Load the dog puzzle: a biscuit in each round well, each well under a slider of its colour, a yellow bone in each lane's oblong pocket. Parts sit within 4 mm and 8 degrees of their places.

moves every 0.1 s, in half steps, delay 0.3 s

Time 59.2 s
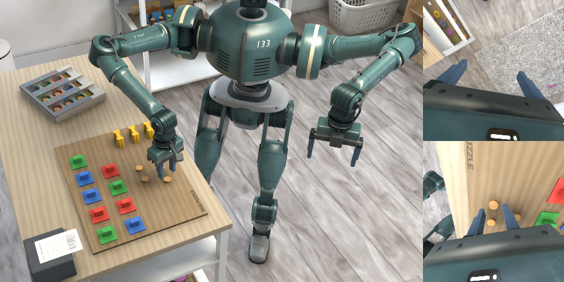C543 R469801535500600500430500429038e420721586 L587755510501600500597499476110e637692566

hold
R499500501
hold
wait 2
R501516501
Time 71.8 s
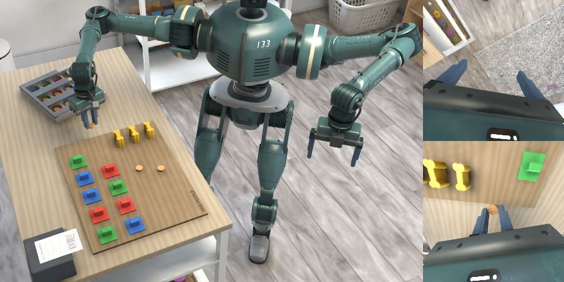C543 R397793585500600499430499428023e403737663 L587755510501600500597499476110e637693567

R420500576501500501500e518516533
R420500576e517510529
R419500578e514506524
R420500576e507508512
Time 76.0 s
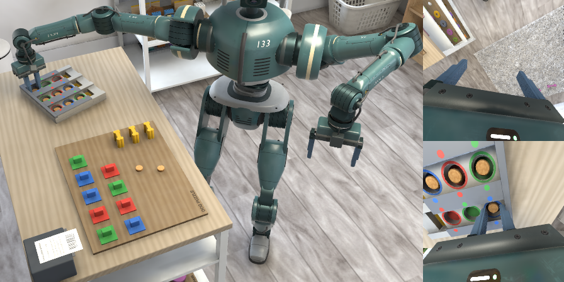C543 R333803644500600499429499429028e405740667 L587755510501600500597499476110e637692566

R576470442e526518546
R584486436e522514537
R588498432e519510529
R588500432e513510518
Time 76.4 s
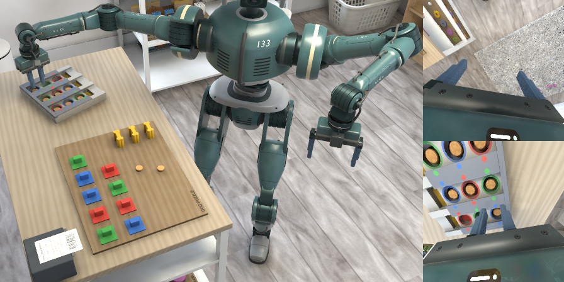C543 R343794636499600499429498429037e409742675 L587755510501600500597499476110e637692566

R591502432e509510511
R590502431e503506503
R590502431e497502494
R590502431e494498492
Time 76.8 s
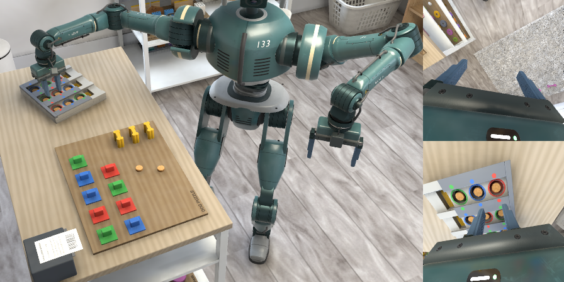C543 R362793622499600499429499429038e412744680 L587755510501600500597499476110e637692567

R590502431e488494483
R588502432501498499500e484494476
R590502431
R590502431
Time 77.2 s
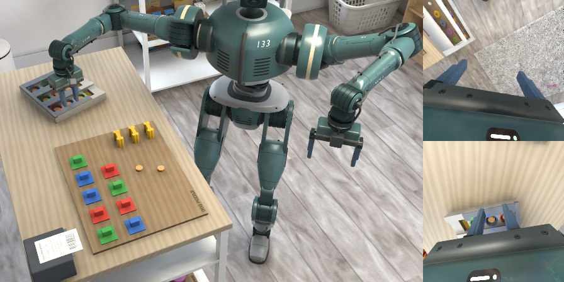C543 R381794608499600499429499429038e411744678 L587755510501600500597499476110e637692566

R590502433499500499500
R588500432
R588500432
R588502432
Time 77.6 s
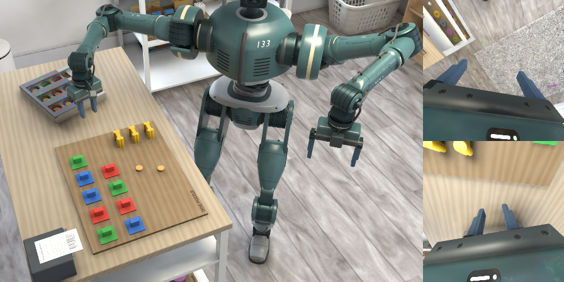C543 R401794594499600500430499429038e406740670 L587755510501600500597499476110e637692567

R588502432
R588500432
R588498432e491464396
R588500432e499462387
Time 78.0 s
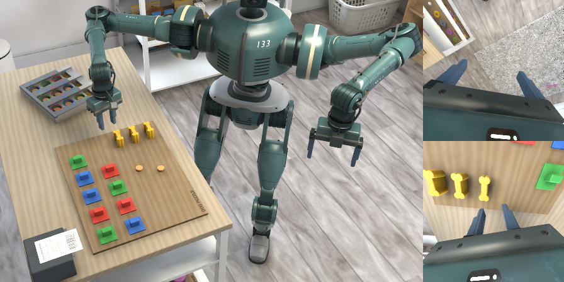C543 R420794580499600500430499429038e400734653 L587755510501600500597499476110e637692567

R585498432e509464385
R587500433e516470389
R587502433
R587506433499498499500
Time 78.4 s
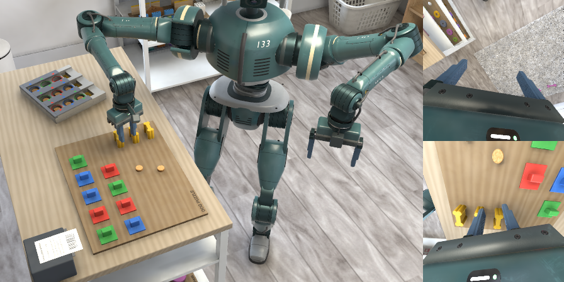C543 R439794566499600500430499429038e400726628 L587755510501600500597499476110e637692567

R580516441
R568526451
R541532467
R521530484
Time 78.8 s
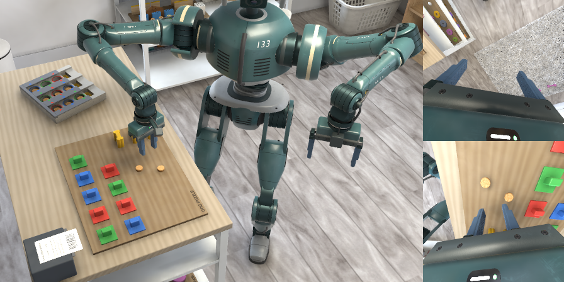C543 R457796552499600500430500428038e407723605 L587755510501600500597499476110e637693567

R505518494
hold
hold
R500500500
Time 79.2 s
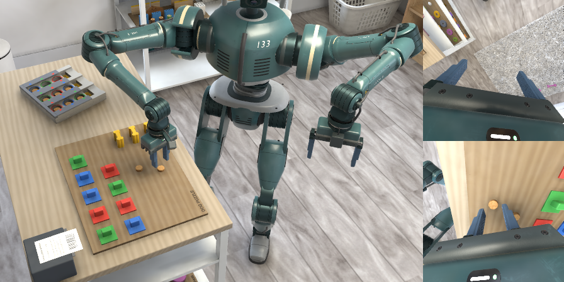C543 R463801548500600500430500428038e411725597 L587755510501600500597499476110e637693567

hold
hold
R500500503
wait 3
R500516500
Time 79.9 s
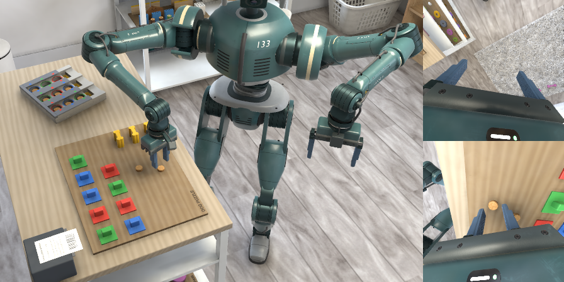C543 R463801548500600500430499428038e411725597 L587755510501600500597499476110e637693567

R500532500e503504494
R500532500e504504493
R500520500500500500483e501508496
R500512500
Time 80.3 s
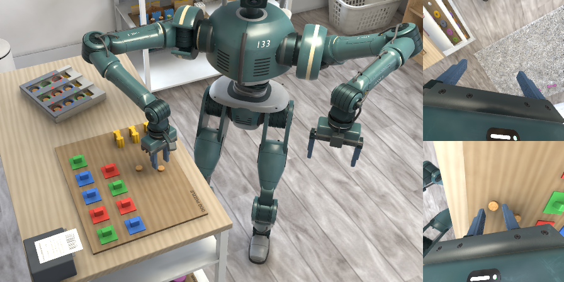C543 R463805548500600500430500428038e411726597 L587755510501600500597499476110e637693567

R500508500
hold
hold
R499482501500500500497
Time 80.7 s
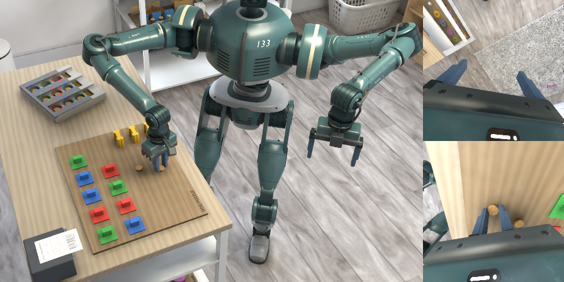C543 R463807548500600500430500428023e411727596 L587755510501600500597499476110e637692566

R495458506
R477436519
R455432540
R435448557
R423474568500500500500
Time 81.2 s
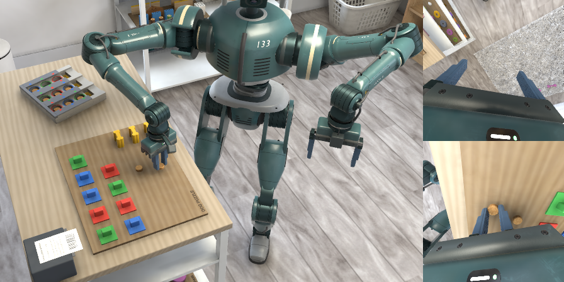C543 R462802549500600500430499428023e409724600 L587755510501600500597499476110e637692566

R418490573
R416498575
R416500575
R416500575
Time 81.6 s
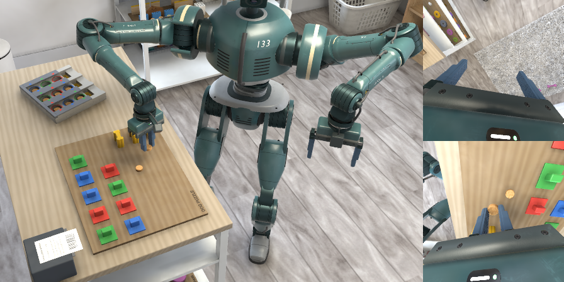C543 R448792561500600499430499428023e401725623 L587755510501600500597499476110e637692566

R418500573
R416500575
R418500573501502501500e527540600
R416500575e533542594
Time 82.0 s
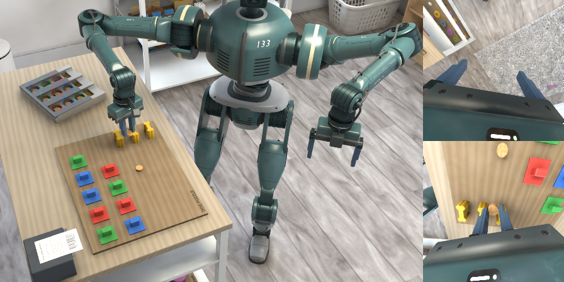C543 R430792577500600499430499428023e400732650 L587755510501600500597499476110e637692566

R415500574e537540581
R415500574e539536572
R418500573501500501500e537528560
R418500573e534520548
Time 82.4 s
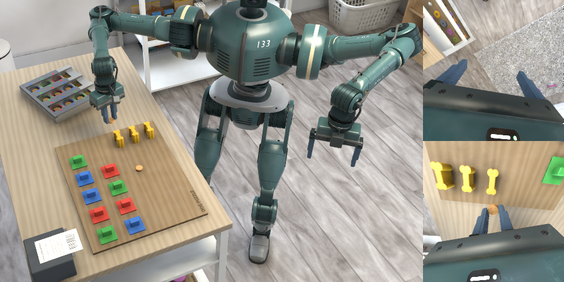C543 R412792592500600499430499429023e406741671 L587755510501600500597499476110e637693567

R416500575e531518540
R418500573e527512533
R418500573503500500500e519508523
R416498572e513504515
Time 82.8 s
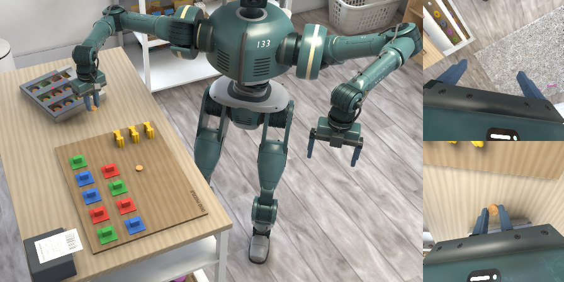C543 R394792608500600499430499429023e414746682 L587755510501600500597499476110e637692566

R416498572e510500512
R418500573e506496508
R418500573e500492503
R416500572e494492495
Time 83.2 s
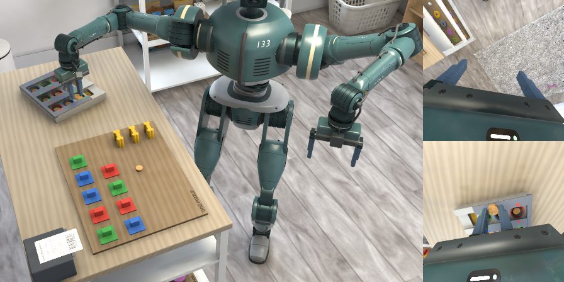C543 R376792624501600500430500429023e418748686 L587755510501600500597499476110e637692566

R416502572e485490486
R419504569e482490481
R424514563e481492477
R435524555
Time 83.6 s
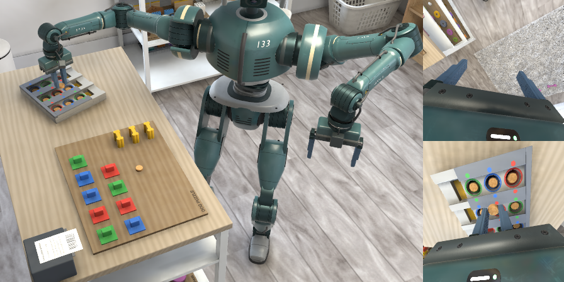C543 R358792639501600499430500429023e416746686 L587755510501600500597499476110e637692567

R457530534501502501500
R478528515
R490518505
hold
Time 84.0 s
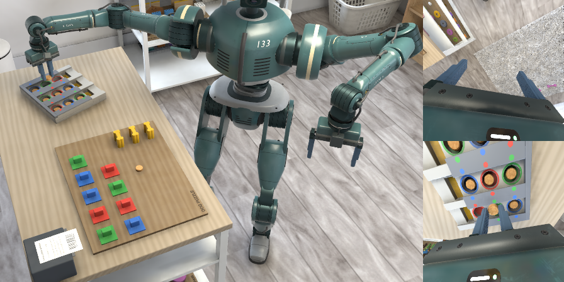C543 R343796653501600499430500429023e413744681 L587755510501600500597499476110e637692567

hold
hold
hold
hold
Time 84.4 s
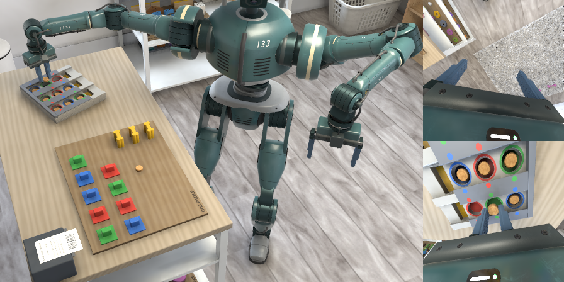C543 R341799654500600500429500429023e412744680 L587755510501600500597499476110e637692567

R500500497
hold
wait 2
R499514501
R499526501497500500500
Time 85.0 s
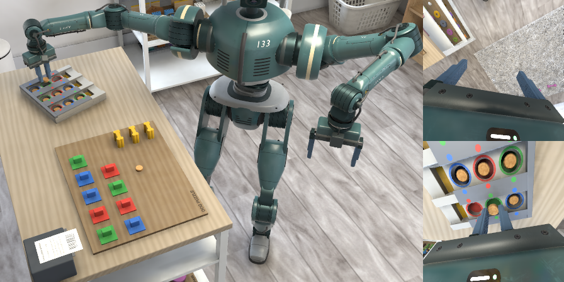C543 R341799653500600500429500429023e412744680 L587755510501600500597499476110e637692566

R499528501
R499522501
R500512500
hold
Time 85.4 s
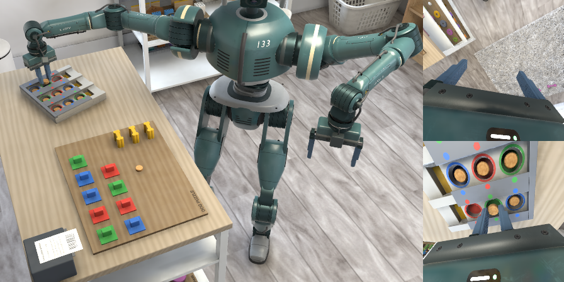C543 R341803653500600499429499429023e412745680 L587755510501600500597499476110e637692566

hold
R500500500500500500505
hold
hold
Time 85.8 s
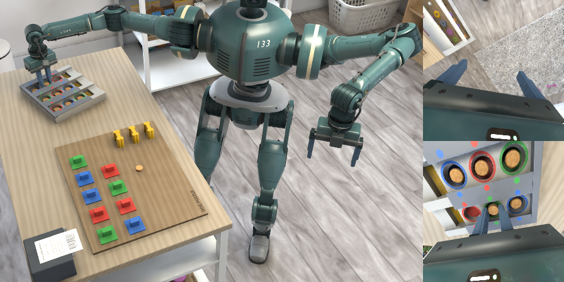C543 R341805653500600499429499429023e412745680 L587755510501600500597499476110e637692566

hold
R499496499
R500478497
R507460493e503498506
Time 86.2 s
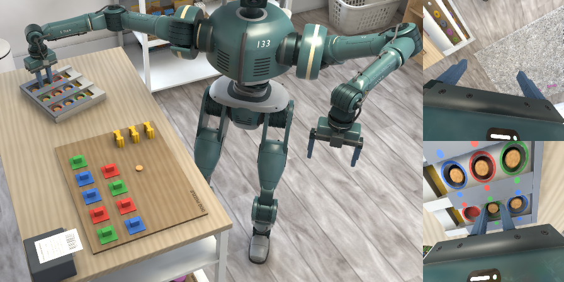C543 R341805654500600499429499429028e412745680 L587755510501600500597499476110e637692566

R529452472e510502515
R551456446500500500510e518506522
R566472430e518506522
R573488425500500500500e515510516
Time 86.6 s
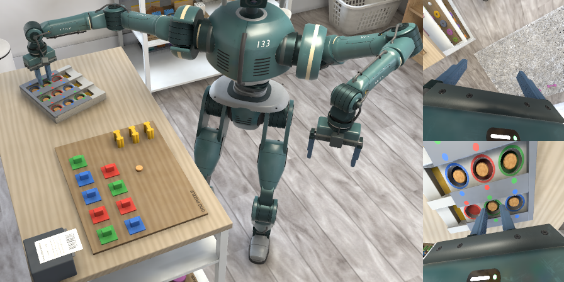C543 R342799652500600499429499429028e413745681 L587755510501600500597499476110e637692566

R575498423e510510510
R575500420e503504503
R575502420e499500499
R577502421e493500490
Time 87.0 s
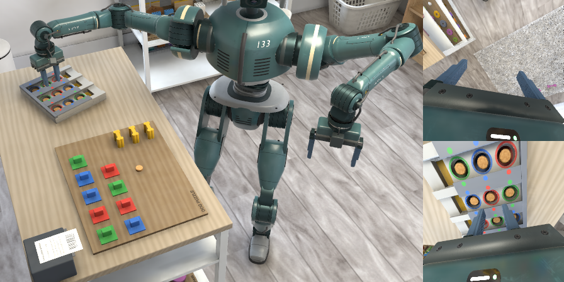C543 R357794637499600499429499429038e416747685 L587755510501600500597499476110e637692566

R575502420e487500482
R575502420e482494478
R575500420500498500500e478490471
R577500421e475488465
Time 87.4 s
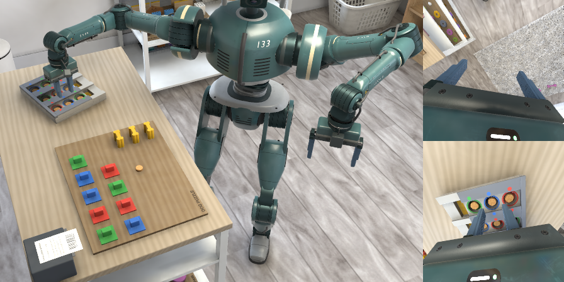C543 R373794621499600499429499429038e415747683 L587755510501600500597499476110e637692566

R575502420e470484456
R575502420e467478447
R574500421e467474442
R575500423
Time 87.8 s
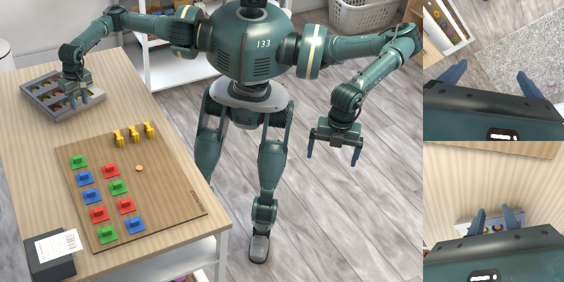C543 R390794604499600500430499429038e409744676 L587755510501600500597499476110e637692566

R575500420
R575500420
R575500420
R577500421
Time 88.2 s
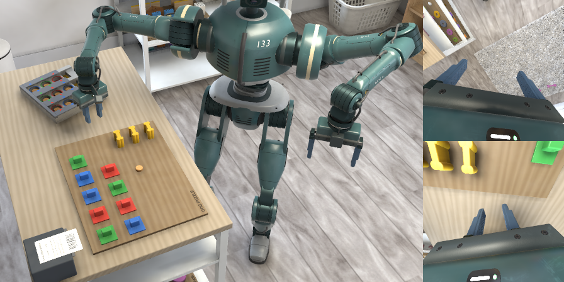C543 R406794587499600500430499429038e402737661 L587755510501600500597499476110e637692566

R575500423
R574500421
R574502421499498499500e511468392
R575506423e520468390
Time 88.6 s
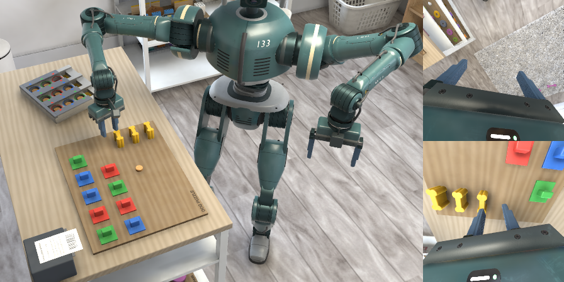C543 R422794571499600500430500429038e399729639 L587755510501600500597499476110e637692566

R566516430499500499500
R556526440
R537530461
R518530481
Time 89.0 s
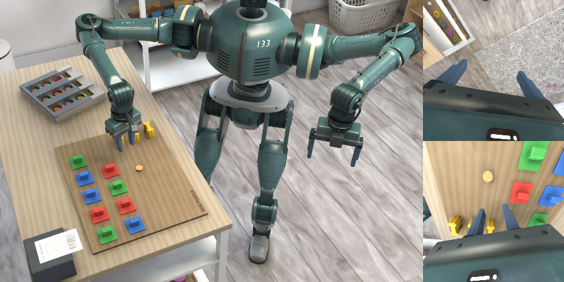C543 R438795554499600500430500428038e403723615 L587755510501600500597499476110e637692566

R504518496
R500506500
R500500500
hold
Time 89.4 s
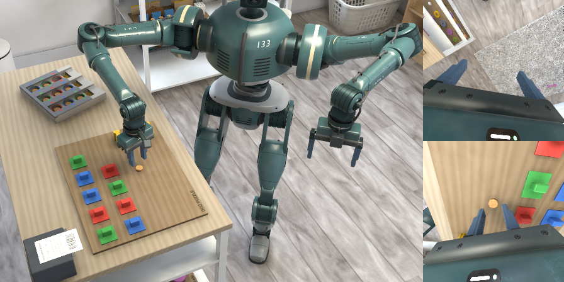C543 R445801547500600500430500429038e406724607 L587755510501600500597499476110e637692566

R500502500
R500516500
R501530499
R501530499
R500520500499500501483
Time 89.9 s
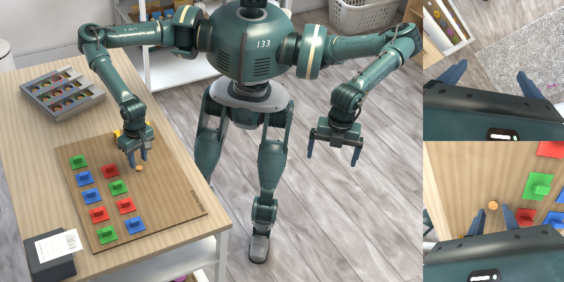C543 R445803547500600500430500429038e406725607 L587755510501600500597499476110e637692566

R499512501
R500506500
hold
hold
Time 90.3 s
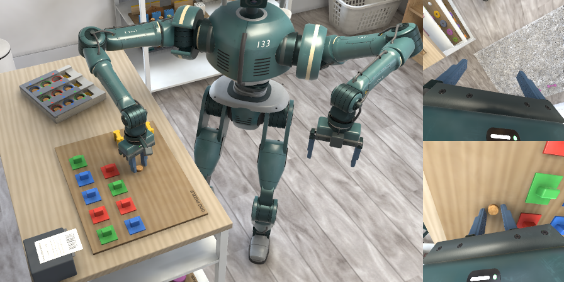C543 R445808547499600500430499429024e406727606 L587755510501600500597499476110e637692566

R499480501500500500497
R495456506
R480436525
R462434547
R444452568e473494596
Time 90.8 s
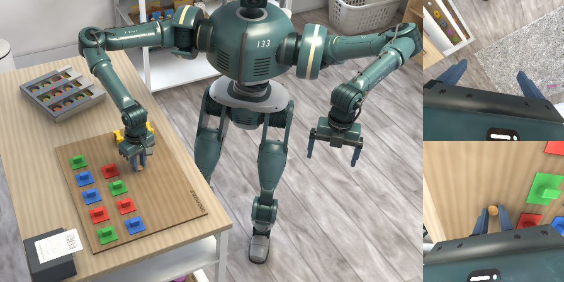C543 R445803547499600499430499429023e405725608 L587755510501600500597499476110e637692566

R435474581501500499500
R431490586
R429498587
R429500587
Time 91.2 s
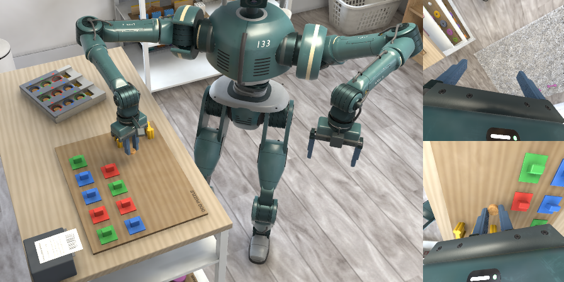C543 R436793558499600499430499429023e400724627 L587755510501600500597499476110e637692566

R429500587
R429500587
R429500587e532550601
R429502587e538550591
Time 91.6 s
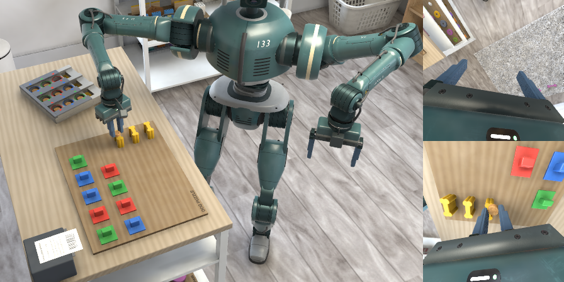C543 R421792577500600499430499428023e400733653 L587755510501600500597499476110e637692566

R429502587
R429500587
R429500587
R432500587503502500500e538522550
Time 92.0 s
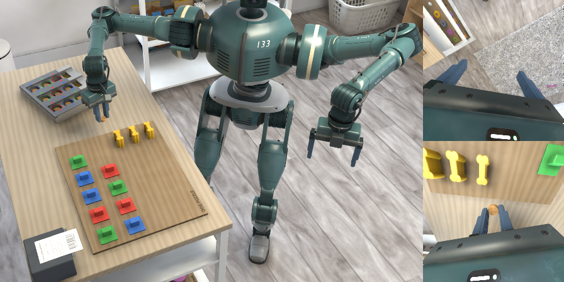C543 R406793595501600499430499428023e408744673 L587755510501600500597499476110e637692566

R429500587e537518545
R429500587e533496541
R429498587501500501500
R431498586
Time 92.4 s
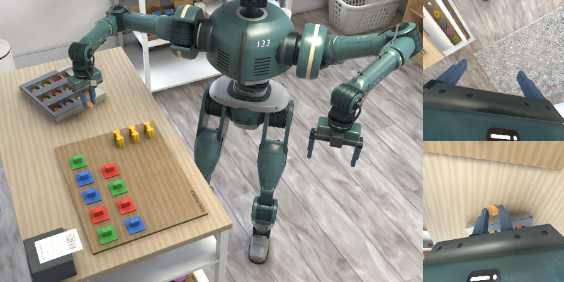C543 R389793615501600499430500429023e417748685 L587755510501600500597499476110e637693567

R431500586e518498519
R431500586501500501500e513502512
R431500586e509500508
R431502586e500492503
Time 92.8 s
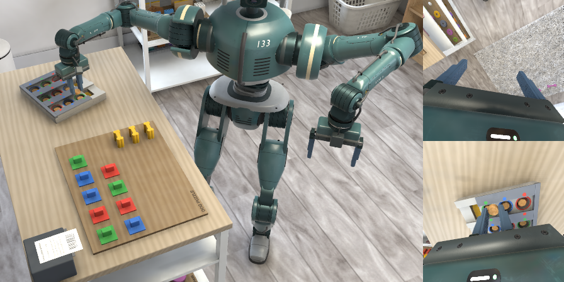C543 R375793632501600499430500429023e422747692 L587755510501600500597499476110e637692566

R432504584e494492497
R437514576e491496492
R446524564
R465530541
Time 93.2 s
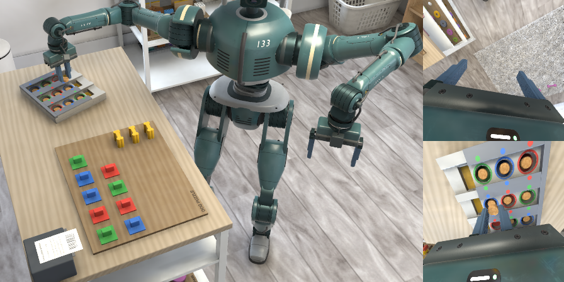C543 R360793650500600499430500429023e422746692 L587755510501600500597499476110e637693567

R484530520
R493518504
hold
hold
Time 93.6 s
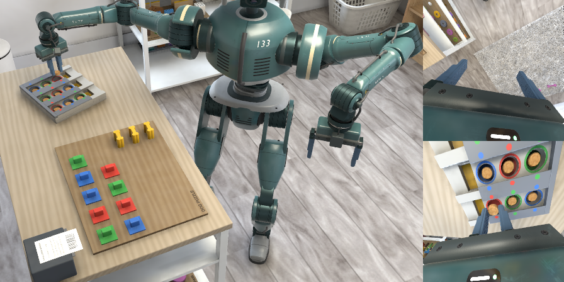C543 R351798662500600500430500429023e421746691 L587755510501600500597499476110e637692566

hold
R500512500
R500526500497500500500
R500528500
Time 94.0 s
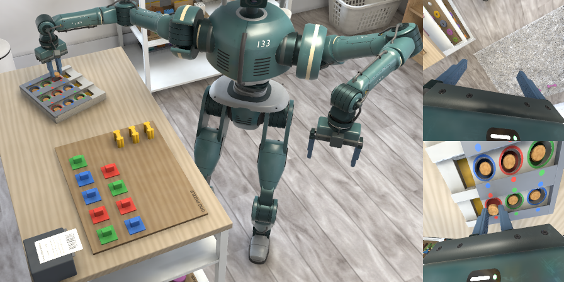C543 R350800662500600500430500429023e420746690 L587755510501600500597499476110e637692566

R500522500
R500512500
hold
hold
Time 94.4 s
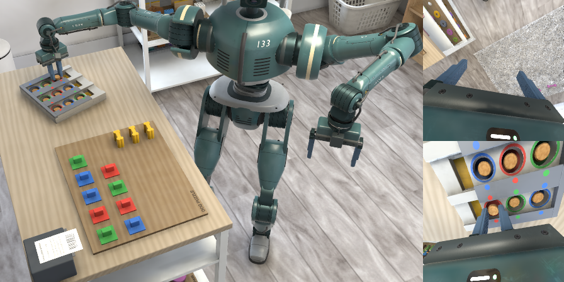C543 R350804662500600499430499429023e421747690 L587755510501600500597499476110e637692566

R500500500500500500505
hold
hold
hold
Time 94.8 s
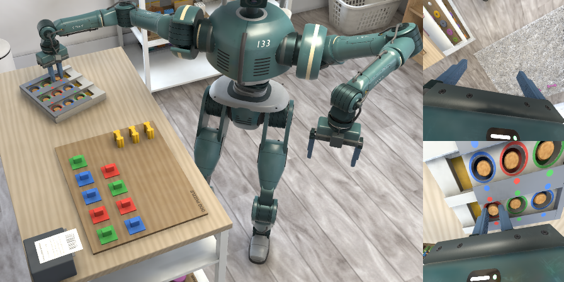C543 R350805662500600499430499429024e421747690 L587755510501600500597499476110e637692566

R500496500
R501478499e501500501
R503458491500504500500e501498501
R513452463500518500500
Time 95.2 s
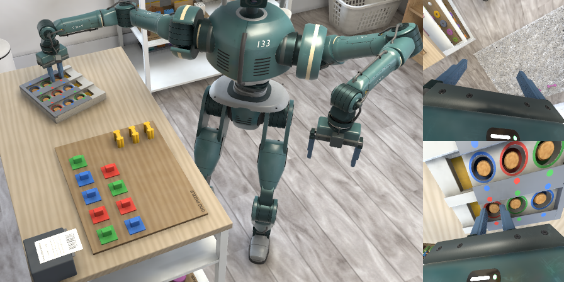C543 R350805662500600499430499429028e421747690 L587755510501600500597499476110e637692566

R526456431500530500503
R535472410500536500500
R538488401500540500500e485504484
R539498400500540500500e481508477
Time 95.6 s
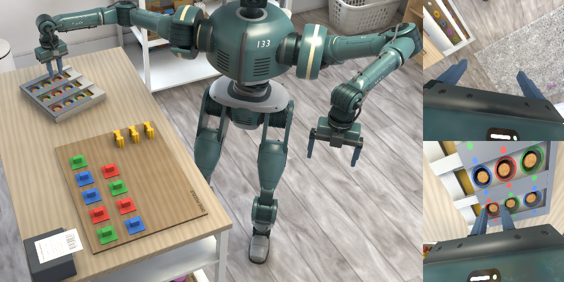C543 R353796655499600498422499438028e420746690 L587755510501600500597499476110e637692567

R539500400500540500500e478502474
R540500398500540500500e475498468
R541502401499538499500e472498463
R539502400499538499500
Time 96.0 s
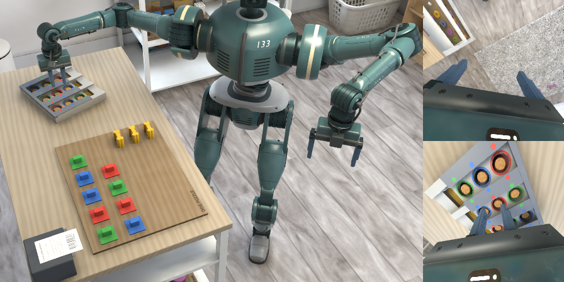C543 R362794633499600499407499463031e417746686 L587755510501600500597499476110e637692567

R539502400500540500500
R540500398500540500500
R540500398497540500500
R539500400497540500500
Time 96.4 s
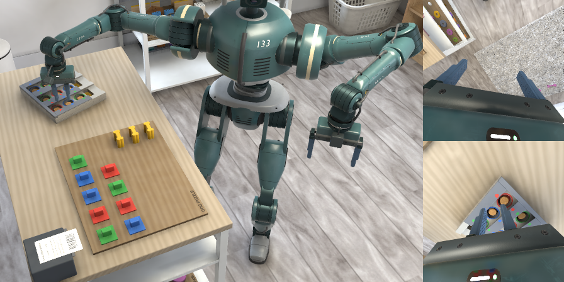C543 R371794612499600500400499491031e410744677 L587755510501600500597499476110e637692566

R539500400500538500500
R539502400500538500500
R540500398500540500500
R541500401499540499500
